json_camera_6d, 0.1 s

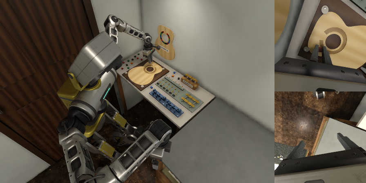R 94 267 723, 8 65 76, 31 -74 60, 110. L 111 -253 1392, 18 70 69, -58 64 -50, 13. Base. Camera 950, -8 -65 -76
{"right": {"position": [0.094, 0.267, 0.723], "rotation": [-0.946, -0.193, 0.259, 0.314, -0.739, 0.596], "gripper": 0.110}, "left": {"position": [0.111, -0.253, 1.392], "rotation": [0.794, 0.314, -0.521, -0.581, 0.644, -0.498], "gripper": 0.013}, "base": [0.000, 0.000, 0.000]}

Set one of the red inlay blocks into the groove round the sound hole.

{"right": {"position": [0.093, 0.267, 0.723], "rotation": [-0.946, -0.193, 0.259, 0.314, -0.739, 0.596], "gripper": 0.110}, "left": {"position": [0.127, -0.236, 1.379], "rotation": [0.556, 0.472, -0.684, -0.808, 0.498, -0.314], "gripper": 0.000}, "base": [0.000, 0.000, 0.000]}
